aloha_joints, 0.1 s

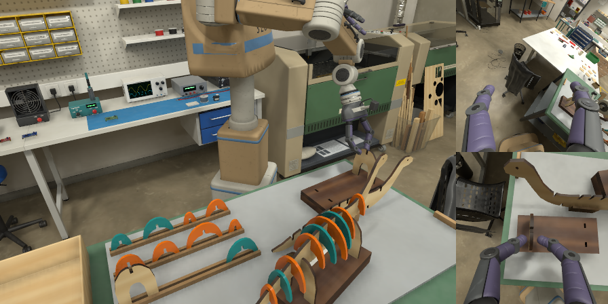R joints 85 1 -123 75 -71 -21 -59, 462 -200 144, 33 -32 -88, -67 -74 2, 16, tips 0 -17 146, 0 16 147. L joints 39 78 -19 142 -59 -21 -123, 425 294 437, 78 -35 -52, -12 -90 43, 126, tips 0 75 146, 0 -74 147. Torso joints 737. Base. Camera 381 -1117 619, -33 81 -49, 94 35 -6
[0.683, 1.359, -0.336, 2.487, -1.038, -0.368, -2.150, 1.00, 0.000, 0.075, 0.146, 0.000, -0.074, 0.147, 1.483, 0.012, -2.154, 1.314, -1.240, -0.361, -1.031, 0.13, 0.000, -0.017, 0.146, 0.000, 0.016, 0.147, 0.737, 0.000, 0.000, 0.000]

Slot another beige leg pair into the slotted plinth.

[0.684, 1.357, -0.337, 2.487, -1.040, -0.371, -2.149, 1.00, 0.000, 0.075, 0.146, 0.000, -0.074, 0.147, 1.547, 0.056, -2.128, 1.460, -1.316, -0.348, -0.931, 0.13, 0.000, -0.017, 0.146, 0.000, 0.017, 0.147, 0.738, 0.000, 0.000, 0.000]
